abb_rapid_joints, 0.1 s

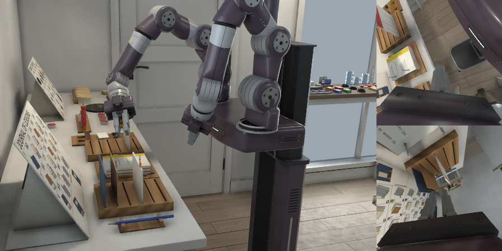R joints -10 27 29 93 -99 -54 54, 463 62 1040, 6 83 -56, -95 22 22, 17. L joints 8 -10 38 138 65 35 -19, 242 97 1006, 3 -52 -85, -77 54 -36, 0. Torso joints 749. Base. Camera 645 1284 1426, -30 -91 -28, -95 30 3
T_ROB_R: MoveAbsJ [-9.7,26.5,28.5,93.1,-98.7,-54.4,53.9], vmax, fine, tool0;
T_ROB_R: g_MoveTo 16.8;
T_ROB_L: MoveAbsJ [8.0,-9.7,38.2,138.0,65.2,35.1,-19.0], vmax, fine, tool0;
T_ROB_L: g_MoveTo 0.0;
Set_torso [749.4];
Set_base [0.0,0.0,0.0];

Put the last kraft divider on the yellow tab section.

T_ROB_R: MoveAbsJ [-13.2,34.2,23.4,83.5,-109.6,-50.9,56.4], vmax, fine, tool0;
T_ROB_L: MoveAbsJ [8.1,-9.7,38.3,138.0,65.2,35.2,-19.1], vmax, fine, tool0;
T_ROB_L: g_MoveTo 0.3;
